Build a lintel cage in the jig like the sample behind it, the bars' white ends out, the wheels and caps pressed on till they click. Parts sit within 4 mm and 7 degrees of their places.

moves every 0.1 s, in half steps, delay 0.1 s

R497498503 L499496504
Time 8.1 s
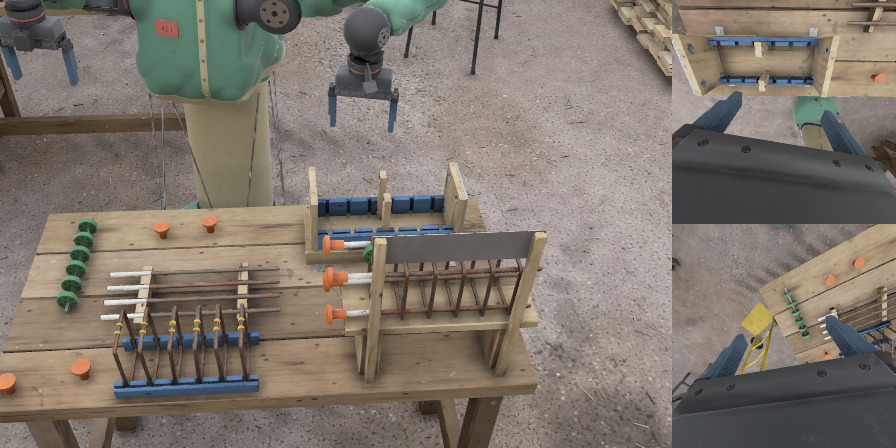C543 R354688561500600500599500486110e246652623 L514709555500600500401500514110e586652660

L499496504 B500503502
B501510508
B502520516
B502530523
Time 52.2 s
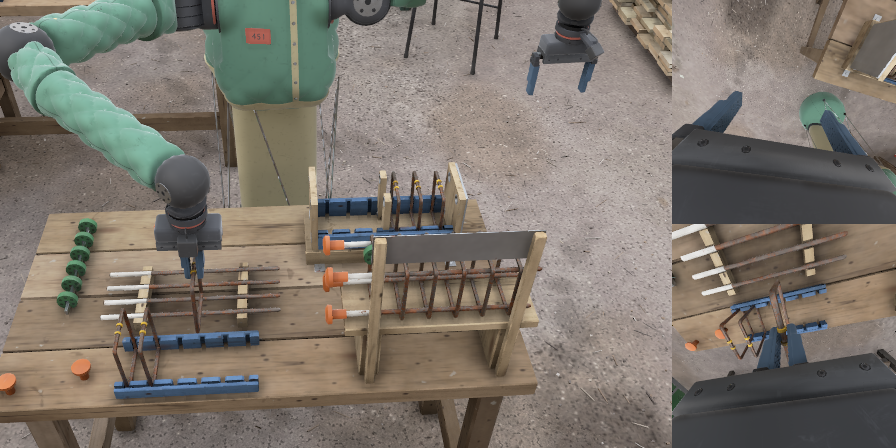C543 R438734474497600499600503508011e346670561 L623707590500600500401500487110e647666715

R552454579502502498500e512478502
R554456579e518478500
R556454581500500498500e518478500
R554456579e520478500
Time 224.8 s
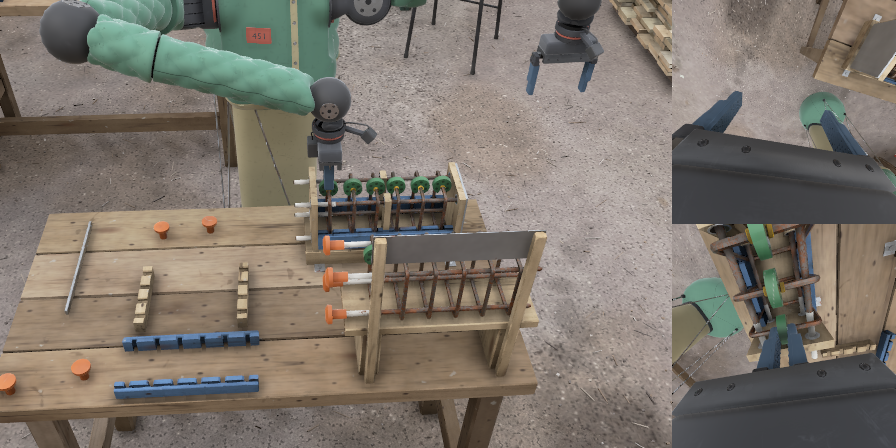C543 R497744549500600500508500400012e374656557 L623707590500600500401500487110e647665714

R496524502
hold
hold
hold
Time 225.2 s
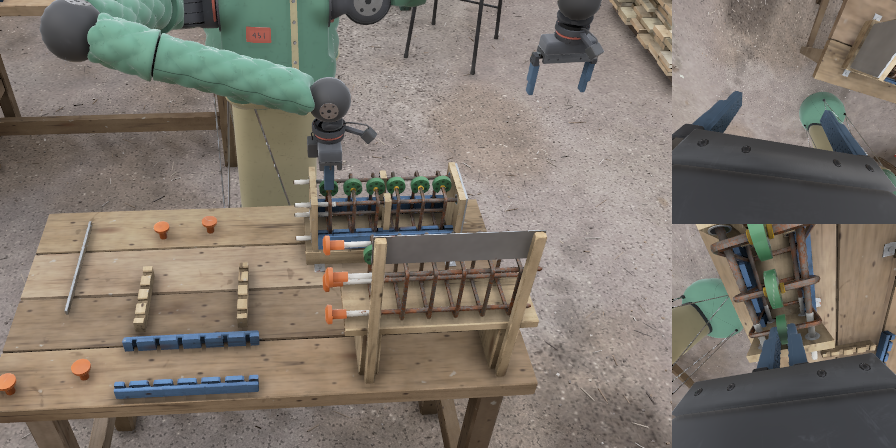C543 R497744549501600500508500400012e374656557 L623707590500600500401500487110e647665714

R496516502
R496510502
R494504502
R494500502
hold
R496498502
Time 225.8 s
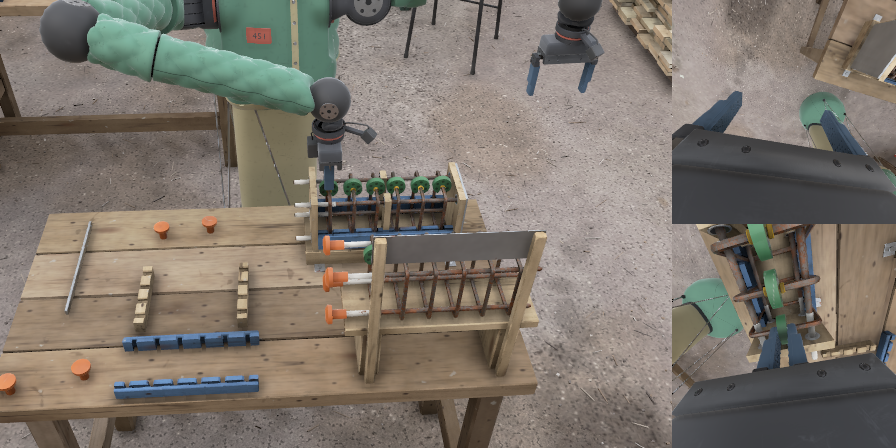C543 R497744549501600500508500400012e374656557 L623708590500600500401500487110e647665714

hold
hold
R496498502500500502517
hold
hold
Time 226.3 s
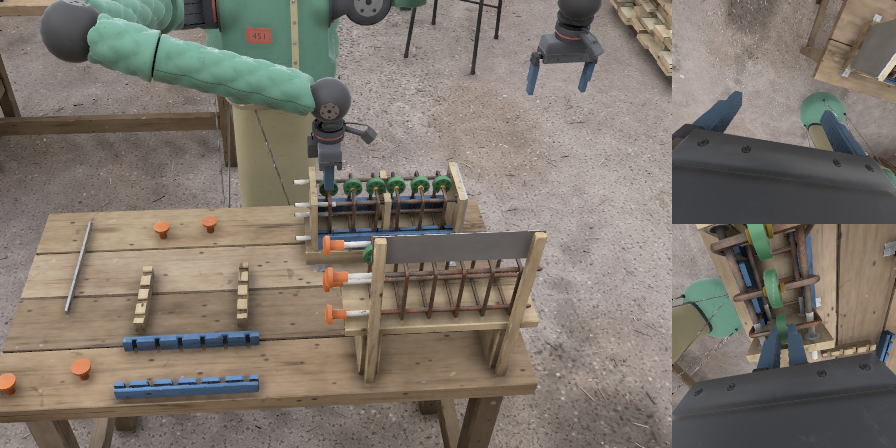C543 R497744549500600500508500400012e374656557 L623707590500600500401500487110e647665714

hold
R498494502
R496482502
R492470502
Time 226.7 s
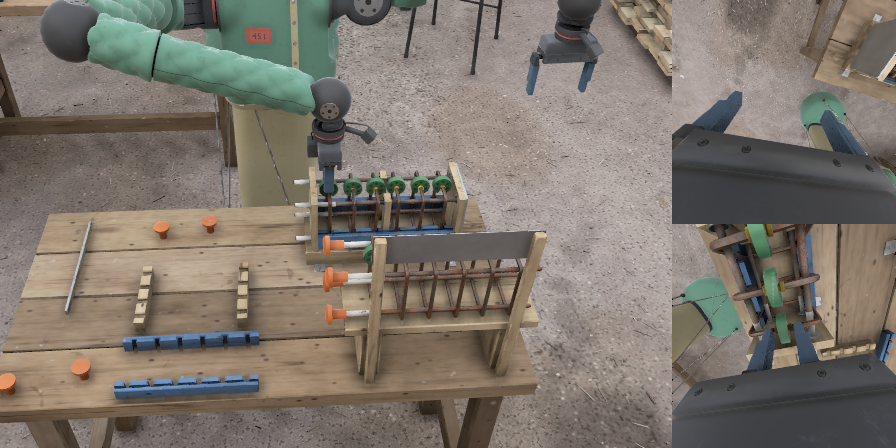C543 R497743549500600500508500400029e374656557 L623707590500600500401500487110e647665714

R472460501
R448458499
R426466497500500502500e444490517
R410482498500500504532e438494519
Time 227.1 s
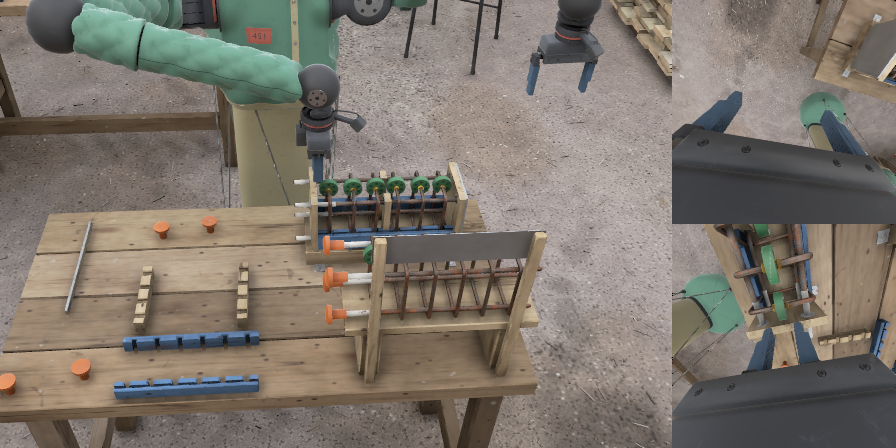C543 R489735548500600500508500400029e367653560 L623707590500600500401500487110e647665714

R400500502500500510500e438500519
R398516506498500516500e448504517
R398530512498500520500e458504515
R400538516498500524500e470502511
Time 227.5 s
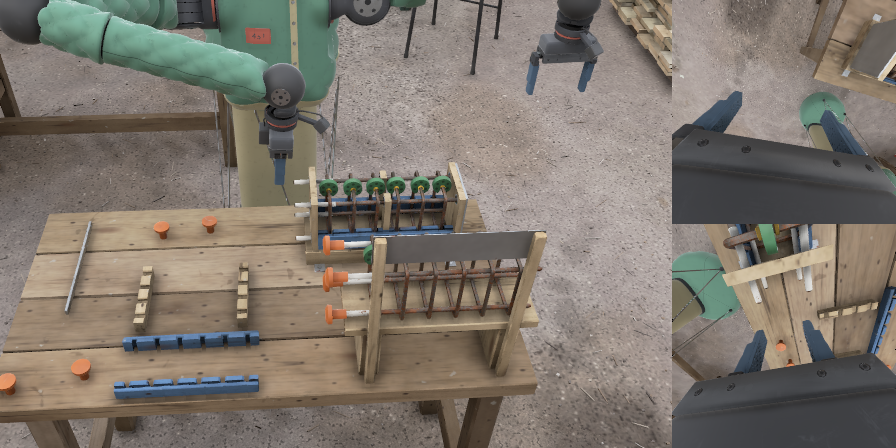C543 R467737549491600499508500400060e352651565 L623707590500600500401500487110e647666714

R402544518499502528500e480502506
R398550520499502530500e486504504
R402552522499500530500e490508500
R402552522497500530500e496510498
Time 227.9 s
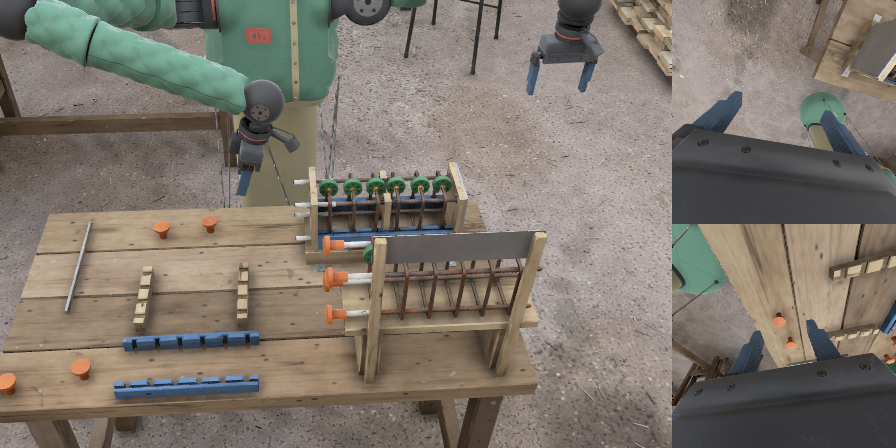C543 R446748552471596498508500400061e344651569 L623707590500600500401500487110e647666714

R414552518497500526500e500512496
R426554515498500522500e504516492
R446554513500500518500
R464550511500500512500
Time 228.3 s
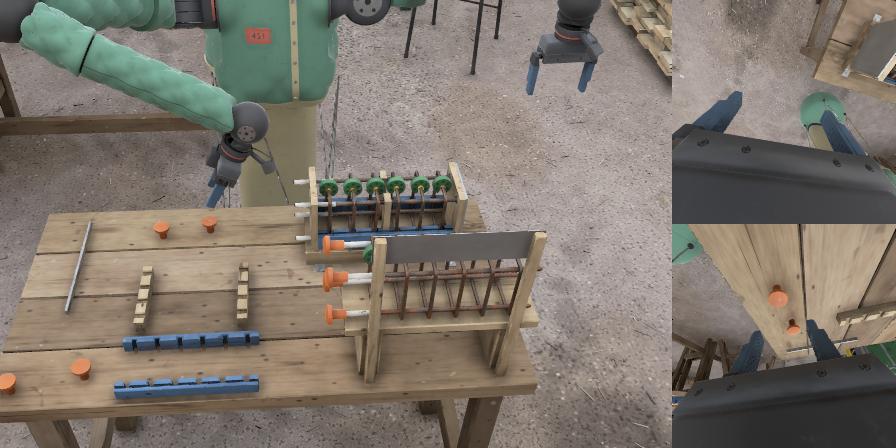C543 R428760556454589497507500400061e342653569 L623707590500600500401500487110e647666714

R478538506498500506500
R488522504
R494510504500500502500
R498504502
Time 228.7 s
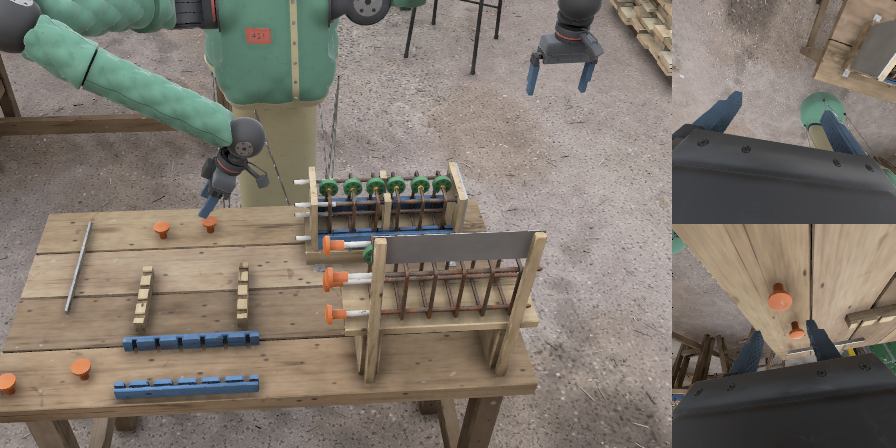C543 R424768557450586497507500400061e342657567 L623707590500600500401500487110e647666714

hold
hold
hold
R498508502
R498520502
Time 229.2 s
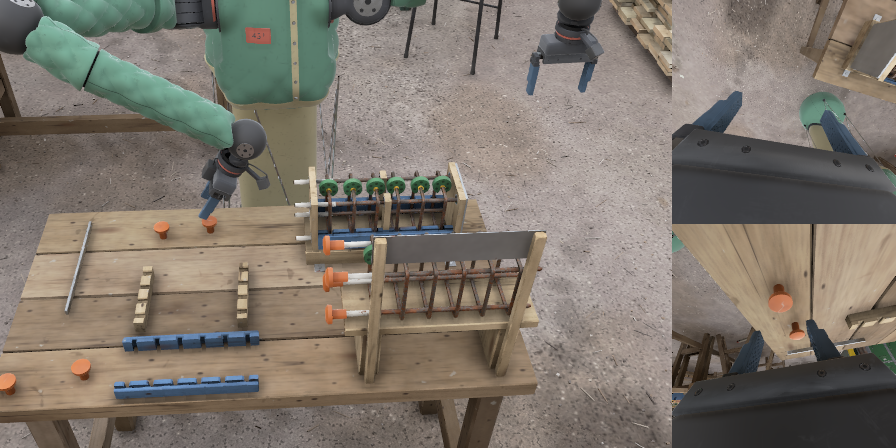C543 R425768557449586497507501400061e343658567 L623707590500600500401500487110e647666714

R498530500500500498500
R498536500
R498540500
R500538500498498498500e508542484
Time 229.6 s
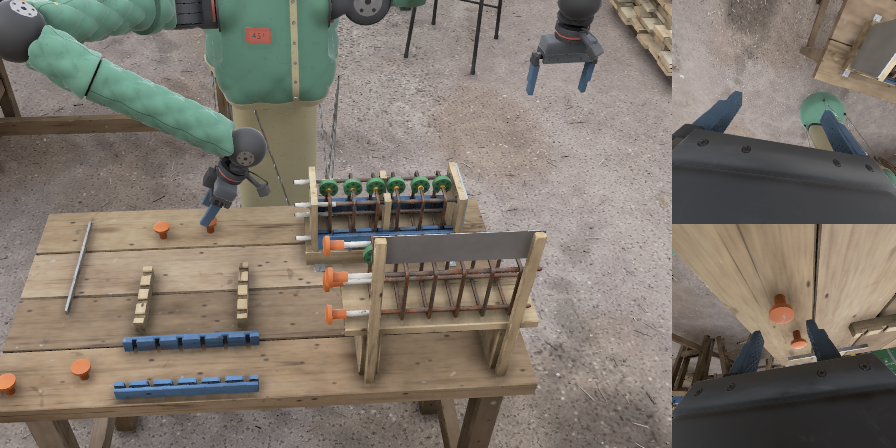C543 R425775557450586497507501400061e344662565 L623707590500600500401500487110e647666714

R500532502e498550486
R498520502e496544490
R498508500e500524494
R498502502e508516494
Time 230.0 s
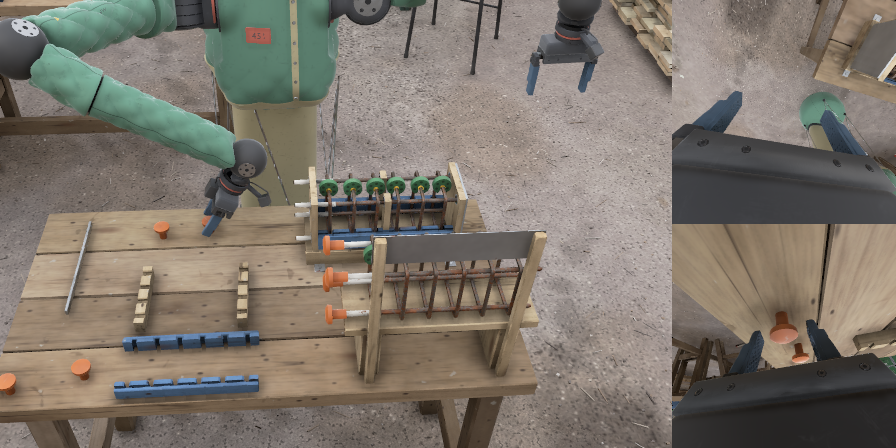C543 R425782556450587496508500400061e343670563 L623707590500600500401500487110e647666714

R500500502e508508494
R500500502500500500460
R498498502500500500460
R496496502500500500460
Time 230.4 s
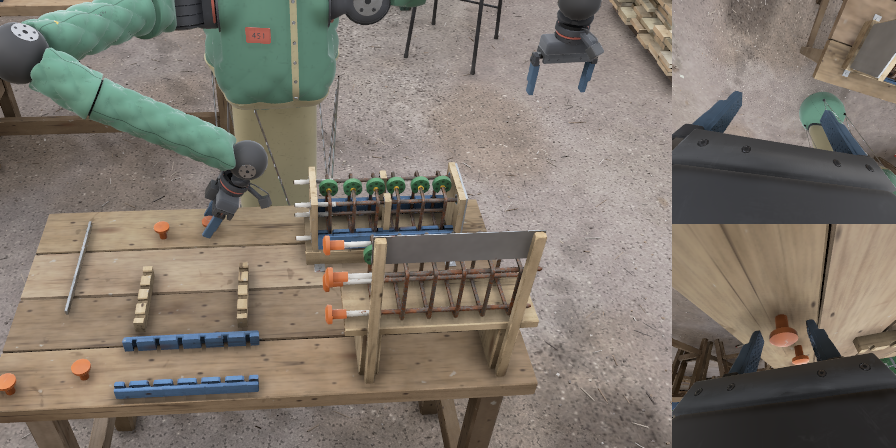C543 R425783556450587496508500400061e343672562 L623707590500600500401500487110e647666714

R498498502500500500460
R498498502500500500490
R498498502500500498490
R498490500500500498490
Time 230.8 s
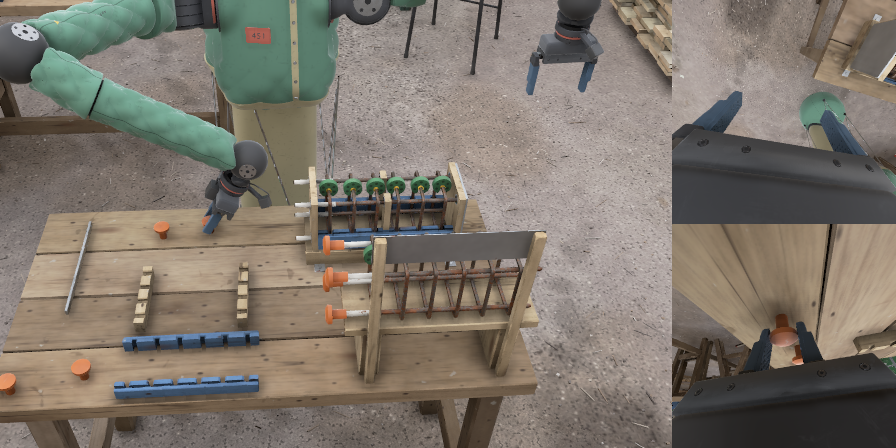C543 R425782556450587496508500400035e343672562 L623707590500600500401500487110e647666714

R498474502
R500456502500500498500
R506446502500500492500
R512448502502500482500
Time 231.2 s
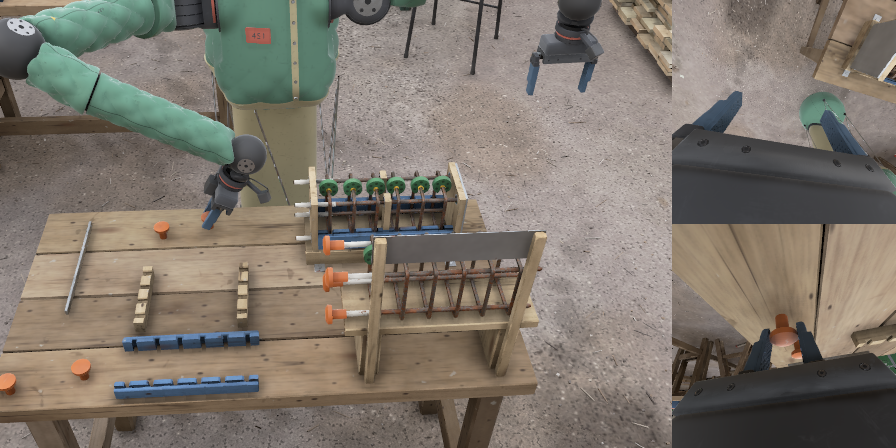C543 R425777556451587496508500400035e341669564 L623707590500600500401500487110e647666714

R516460500501500474500
R520476500501502470500e458508521
R524488502503500466500e456516521
R528496501503500462500
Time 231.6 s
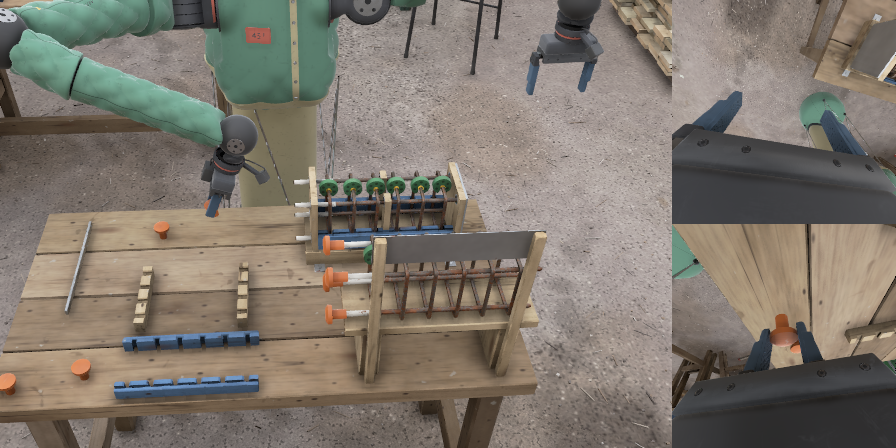C543 R429769556467594497508499400035e331668569 L623707590500600500401500487110e647666714

R528500499503500462500
R528500499503500462500
R528500501503500460500
R528500501503500460500
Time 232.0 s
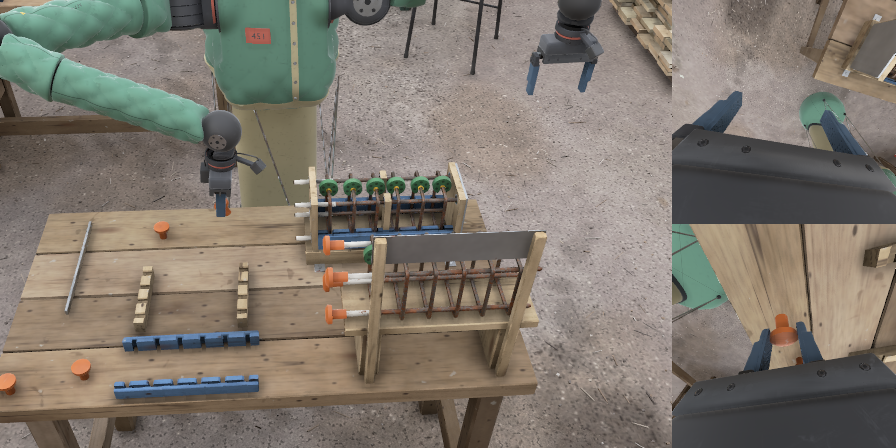C543 R436769556495600500508500400035e320675575 L623707590500600500401500487110e647666714

R528498501503500462500e462542521
R528498501503500462500e466536521
R528498501501500460500
R528496501501500462500
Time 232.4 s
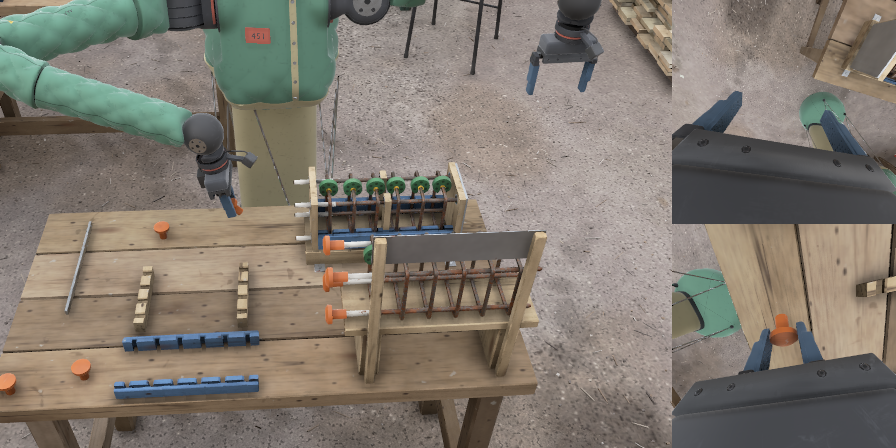C543 R442769556524597502508500400035e310683581 L623707590500600500401500487110e647666714

R528496501503500462500
R528494499503500460500
R526494499503500460500
R526494501503500462500e480544516
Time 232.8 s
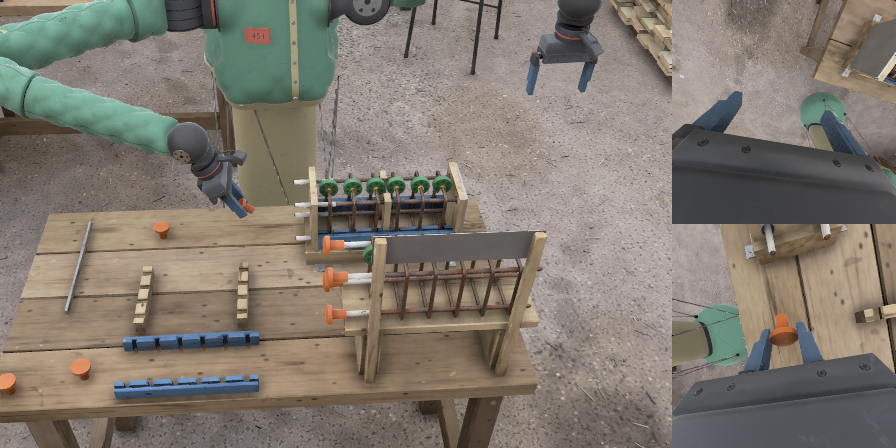C543 R449768556551586504508500400035e302693587 L623707590500600500401500487110e647666714

R526494501503500462500e484544512
R526494501503500462500
R528496501503500462500
R530504501501500468500
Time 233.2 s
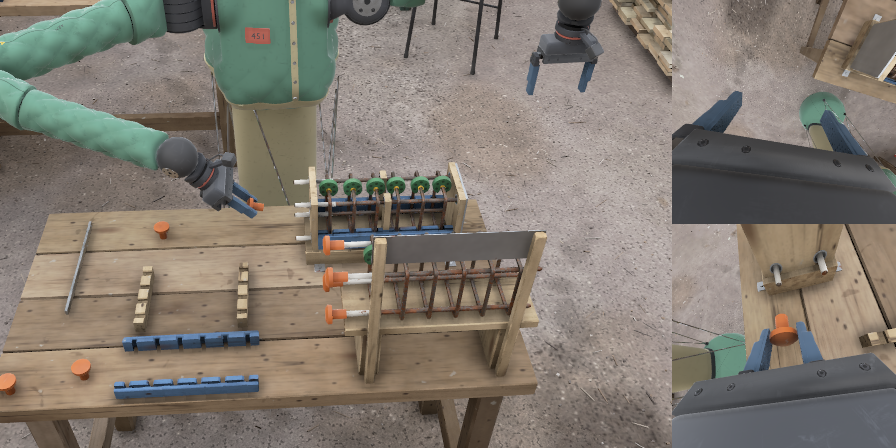C543 R455767556573568506508500400035e298703591 L623707590500600500401500487110e647666714

R532512501502500476500
R536520503502500482500
R534526505500500488500
R530524505500500494500
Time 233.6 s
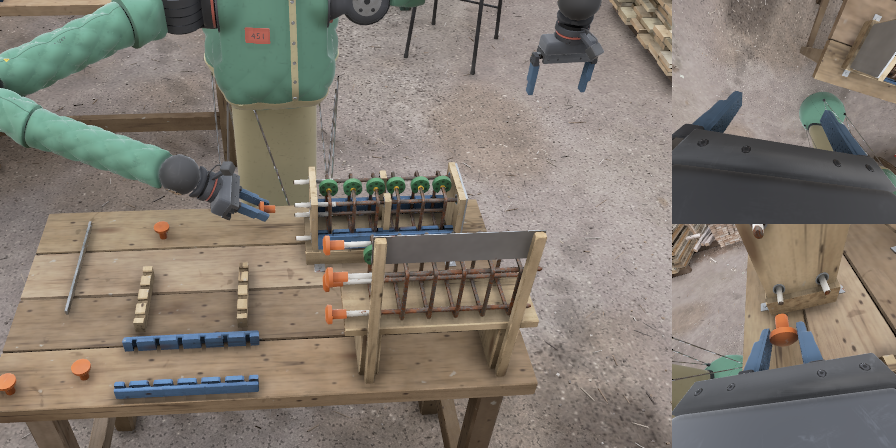C543 R463770556585552507508500400035e299715590 L623707590500600500401500487110e647666714

R524516506
R516508504
R510504504
R504500502e510500490
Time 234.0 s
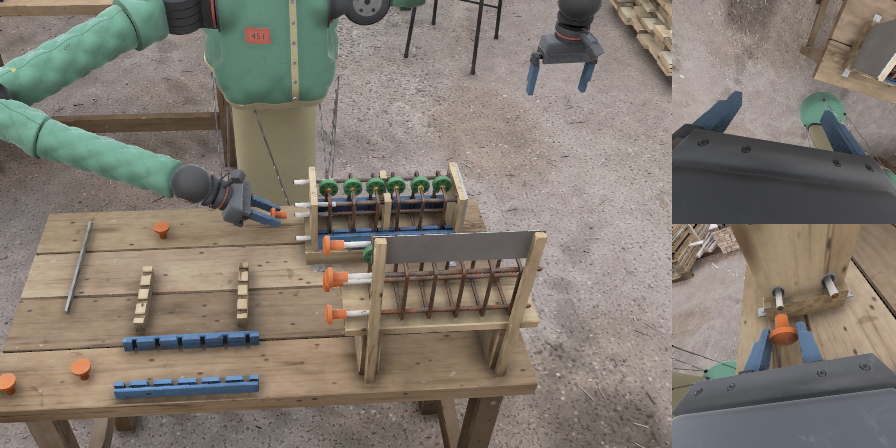C543 R469775556586550507508500400035e303718587 L623707590500600500401500487110e647666714

Re510500492
hold
R498498502500500498500
hold
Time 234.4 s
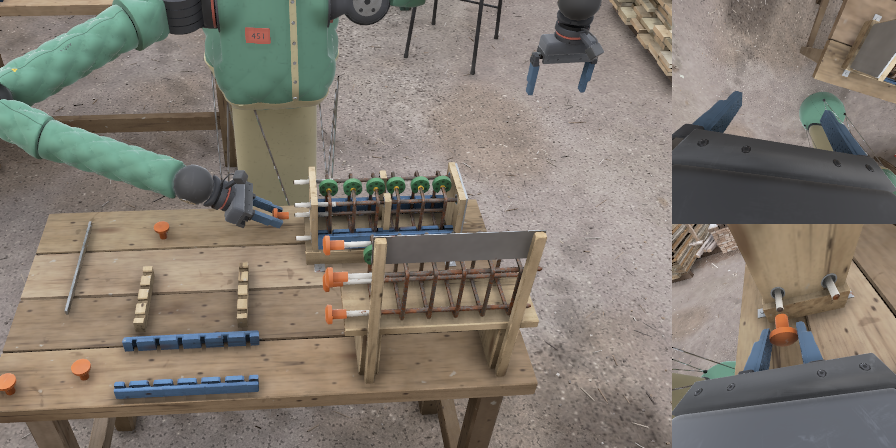C543 R470775556586550507508500400035e304717586 L623707590500600500401500487110e647666714

hold
hold
R504496502
R508496504
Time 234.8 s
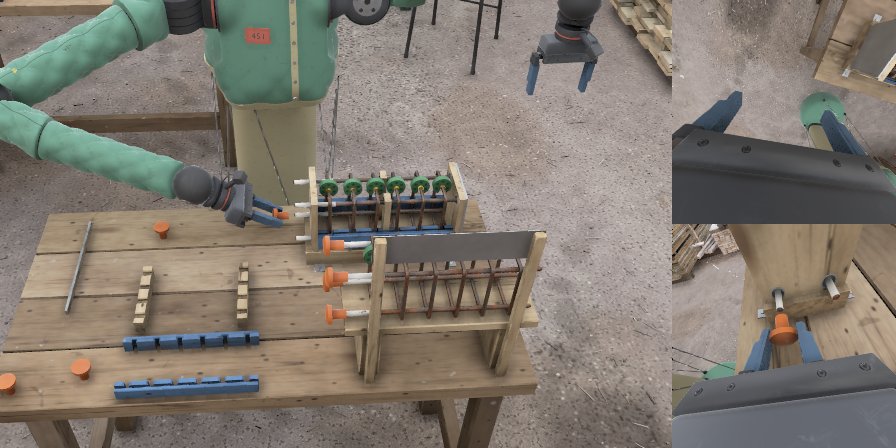C543 R470775556587549507508500400035e304718586 L623707590500600500401500487110e647666714

R512496504500502500500
R516496504
R520496506
R522496506
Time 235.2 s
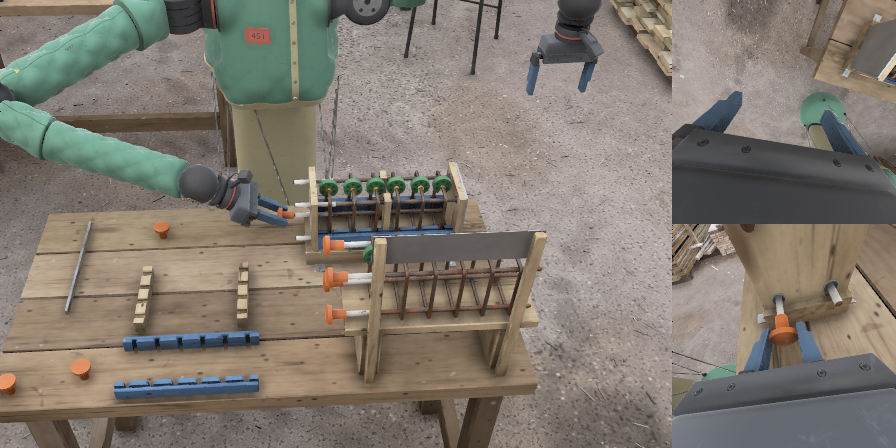C543 R473775557587550506507500400035e306717584 L623707590500600500401500487110e647666714

R526496503498500500500
R528496503
R526496503
R524496506e530492475
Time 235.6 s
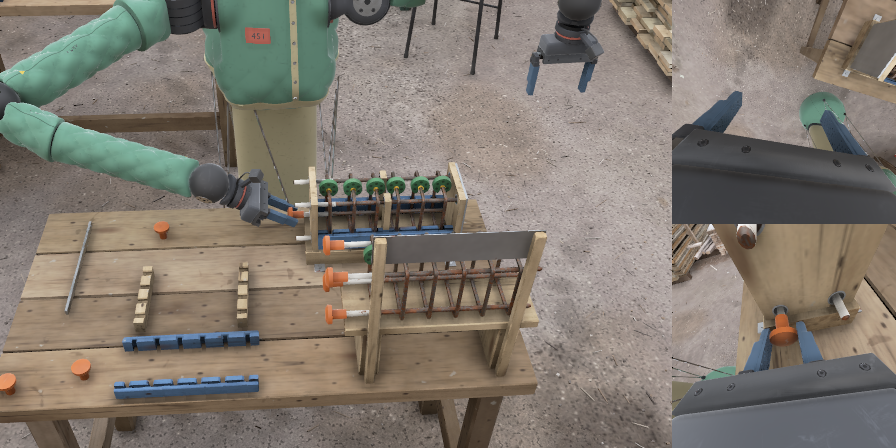C543 R479775557586550506507500400035e311715579 L623707590500600500401500487110e647666714

R522498506
R524498505
R526498503
hold
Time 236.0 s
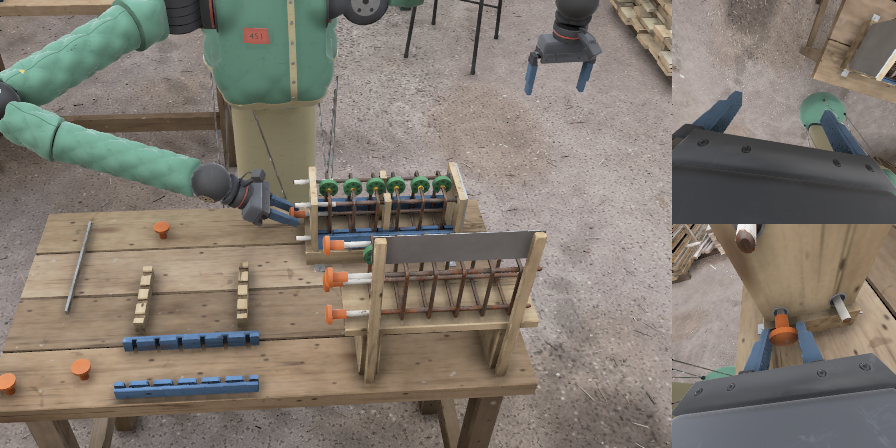C543 R479775557586550506507500400035e313713577 L622707590500600500401500487110e647666714

R526496505
R524496505
R518498506
R510498504
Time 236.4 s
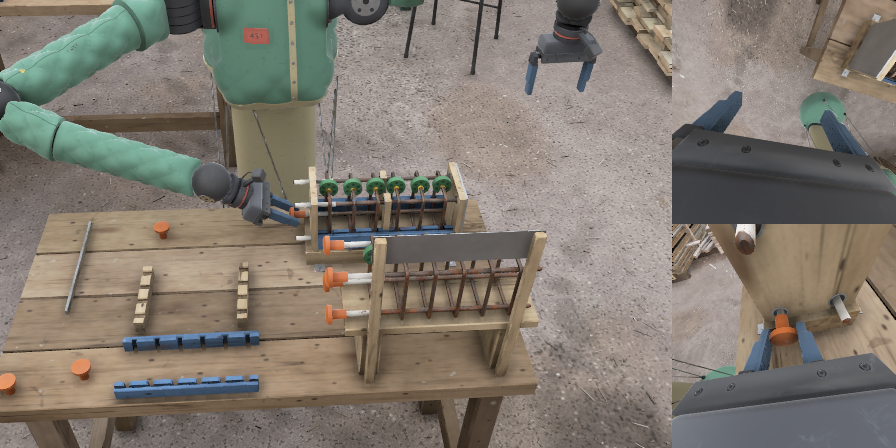C543 R479775557586551506507500400035e313712577 L622707590500600500401500487110e647666714

R506496504
R502496504
hold
R502498504
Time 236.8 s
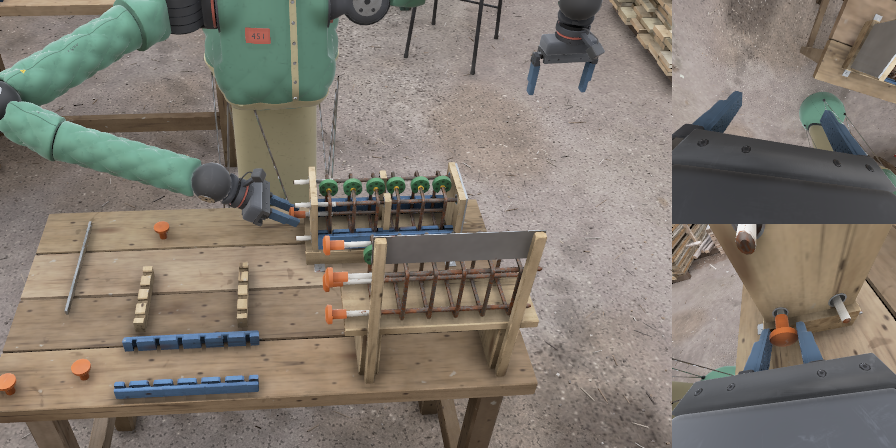C543 R479775557586551506507500400035e313713578 L623707590500600500401500487110e647666714

hold
hold
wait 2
R498498502500500500500
hold
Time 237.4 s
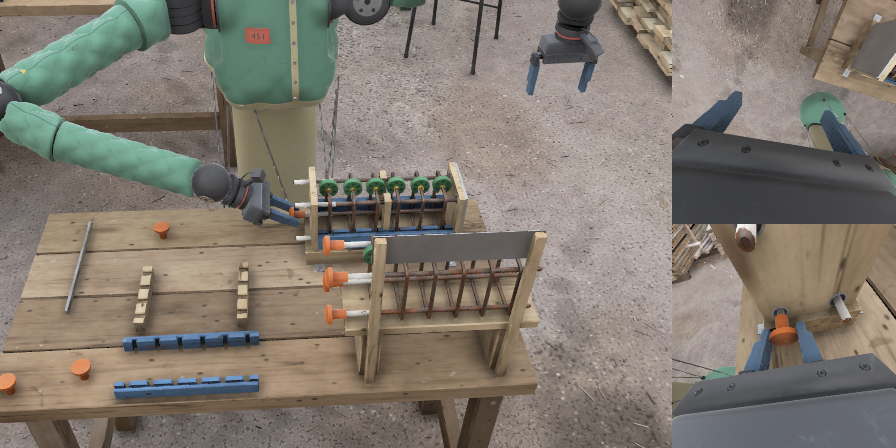C543 R479775557586550506507500400035e312714578 L623707590500600500401500487110e647666714

hold
R498496502
R498496502500500500520
hold
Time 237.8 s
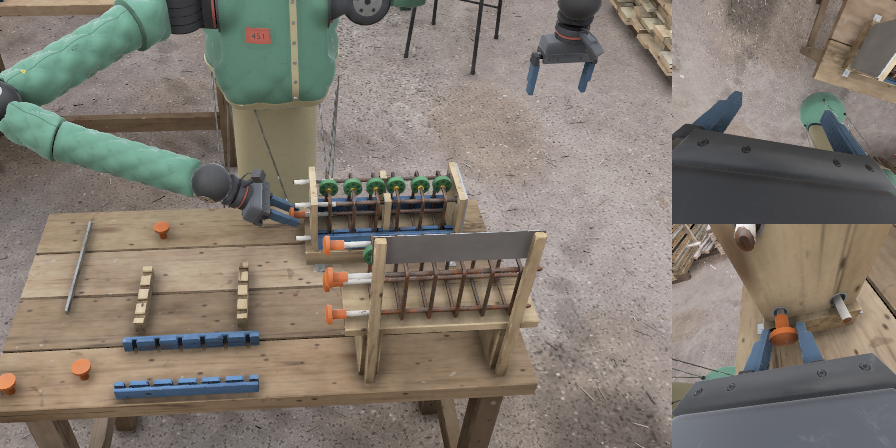C543 R479775557586550506507500400035e312714578 L623707590500600500401500487110e647666714

hold
hold
R492494502
R480490500
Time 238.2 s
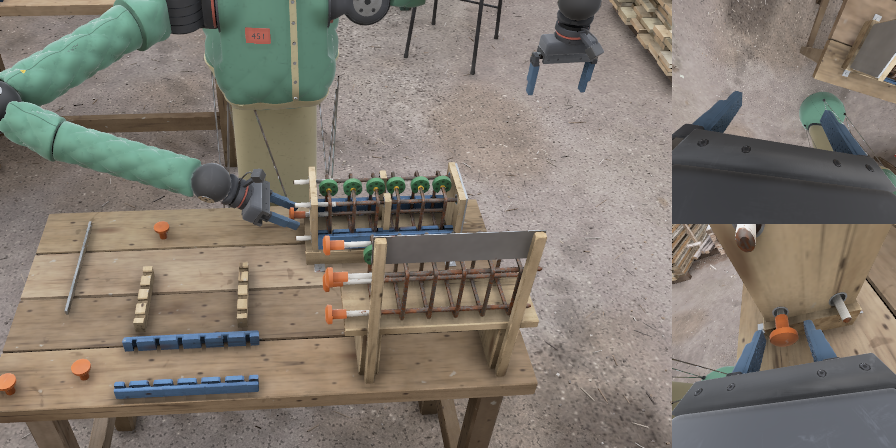C543 R479775557586550506507500400055e312714578 L623707590500600500401500487110e647666714

R464478501
R448460499
R438446497500500500506
R430438497500500508500
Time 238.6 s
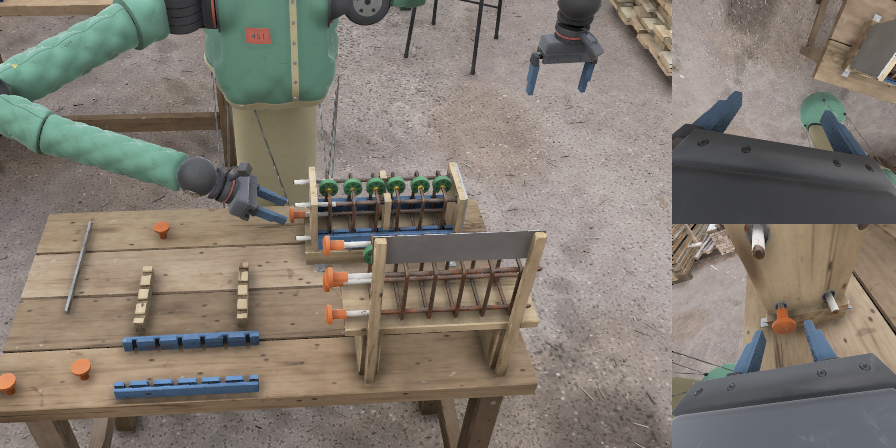C543 R470769556586550506507500400055e305714584 L623707590500600500401500487110e647666714

R430442497498500516500
R432452495498500524500e473444527
R436472495499498530500e482446514
R440486495497498534500e492452508
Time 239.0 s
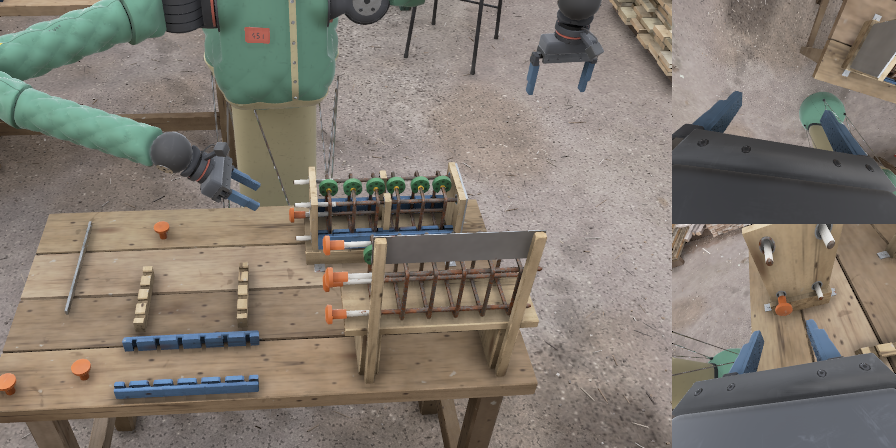C543 R455758555578562505507500400061e295704593 L623707590500600500401500487110e647666714

R442498497497500536500e500456502
R446502499497500538500e508458494
R448504499497500538500e516460488
R446506497497500540500
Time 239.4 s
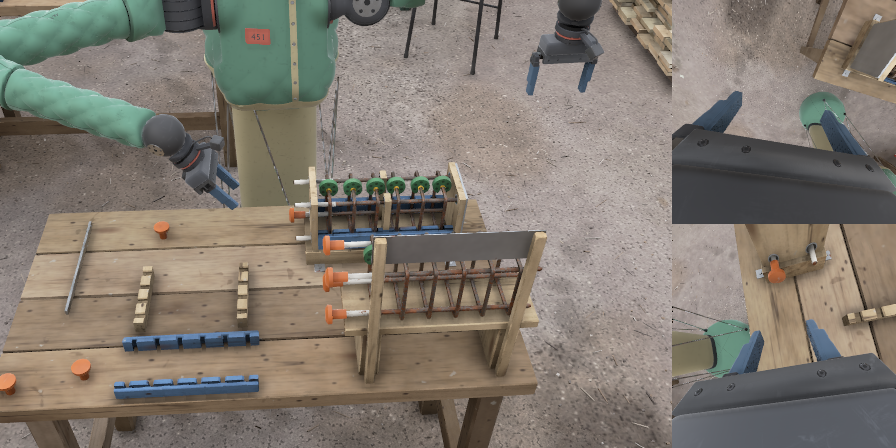C543 R443758554559581504507499400061e294694596 L623707590500600500401500487110e647666714

R446506497497500540500
R446504497499500540500
R448502499499500538500
R446502499497500538500
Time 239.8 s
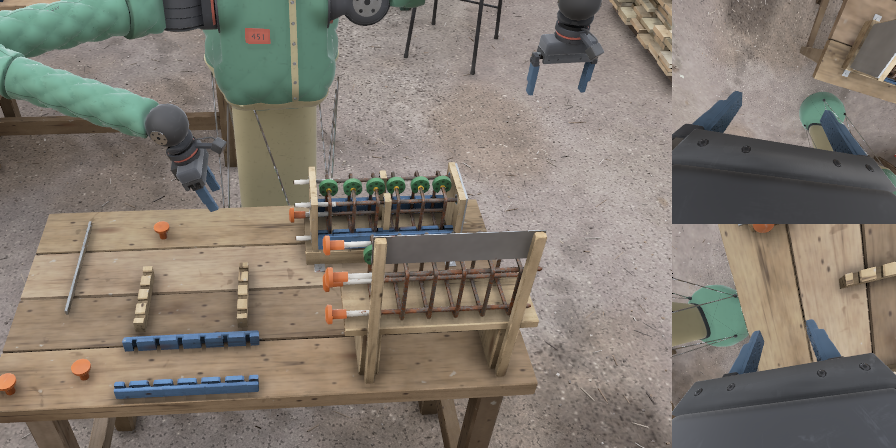C543 R432759553533595502507500400061e296687594 L623707590500600500401500487110e647666714

R444502497497500538500e526466479
R444502497497500540500e528462477
R446502499497498538500
R446502499497498538500
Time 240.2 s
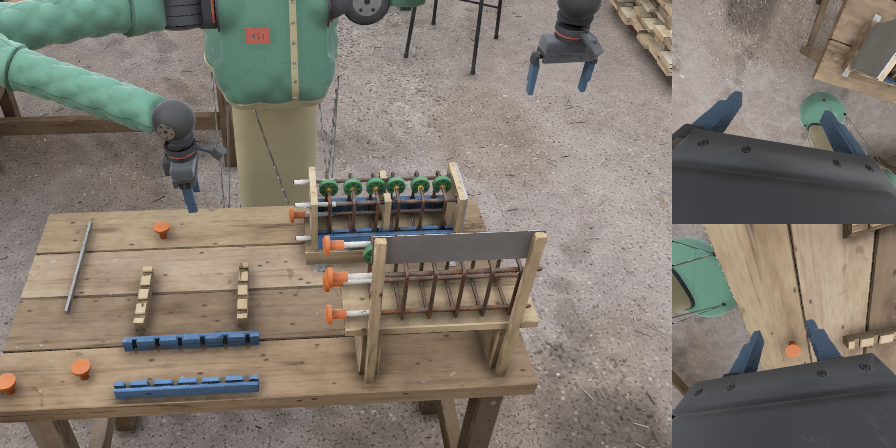C543 R420760553504600500507500400061e299679592 L623707590500600500401500487110e647666714

R446498497497500540500
R446498497497500540500
R446502499497500538500e534474475
R448506499497500536500e534476475
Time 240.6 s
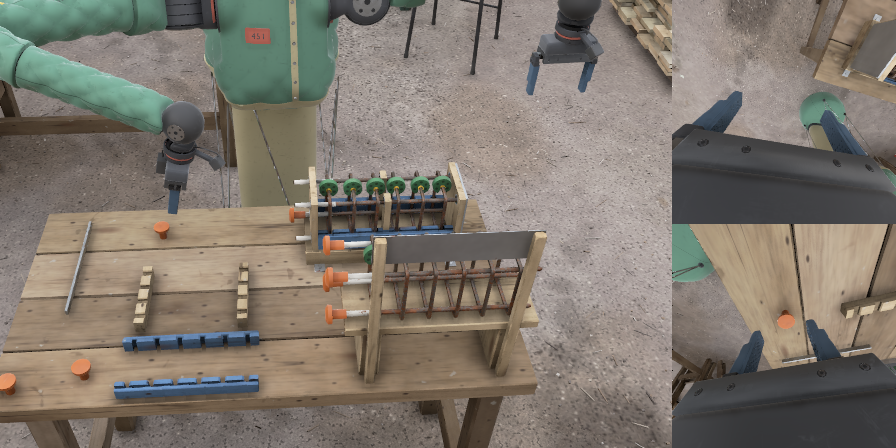C543 R408760552475597498508500400061e304674588 L623707590500600500401500487110e647666714

R452514499499500534500
R462526499499500528500
R474532501498500518500
R484528500498500510500
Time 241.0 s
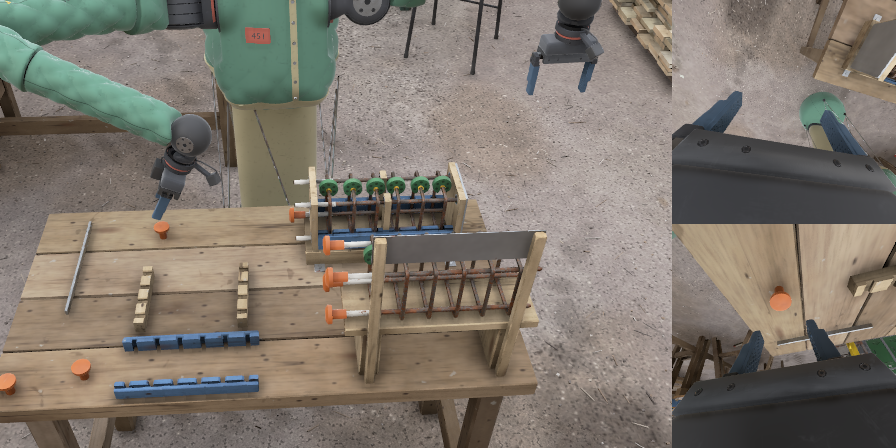C543 R399765551454589496508500400061e310671584 L623707590500600500401500487110e647666714

R490518502500500506500
R494508502
R498502502
hold
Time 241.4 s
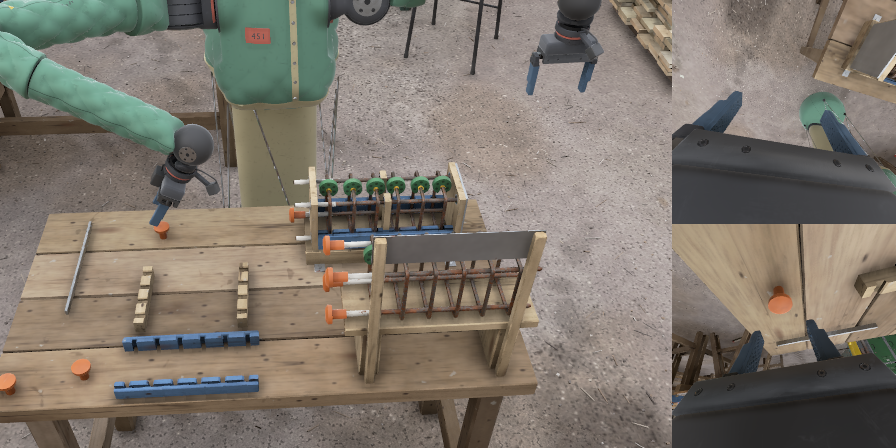C543 R398769551451587496508500400061e311673582 L623707590500600500401500487110e647666714

hold
R498498500
hold
hold
R500498500 L498496504
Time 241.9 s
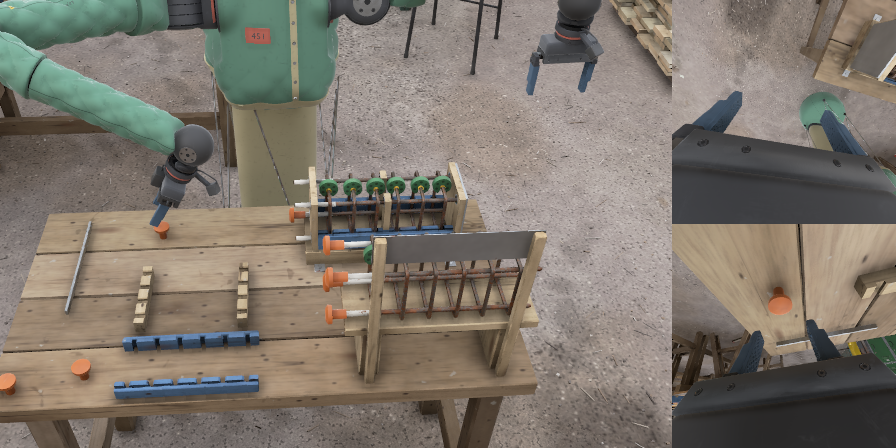C543 R398769551451587496508500400061e311673582 L623707590500600500401500487110e647666714

hold
hold
hold
R496510502
R496520502
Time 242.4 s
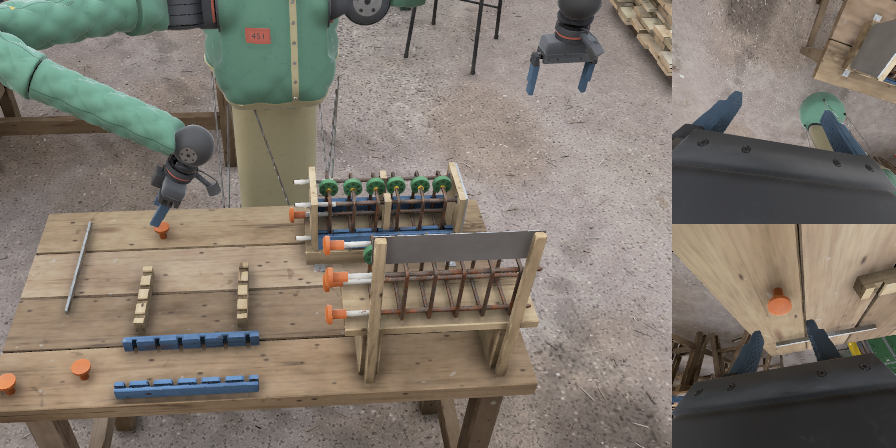C543 R398769551451587496508500400061e312673582 L623707590500600500401500487110e647666714

R498528502
R498534502e516512484
R498538502498500502500
R498536502
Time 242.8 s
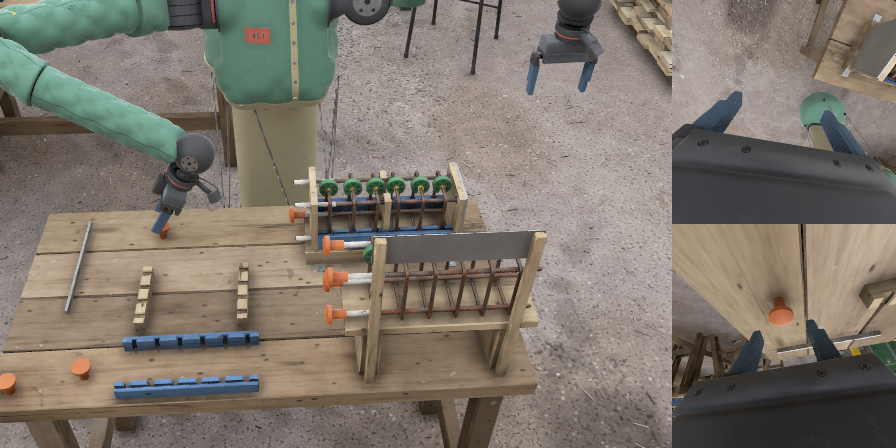C543 R398775551451587497508500400061e313676580 L623707590500600500401500487110e647666714

R498528502
R498518502
R498508502
hold
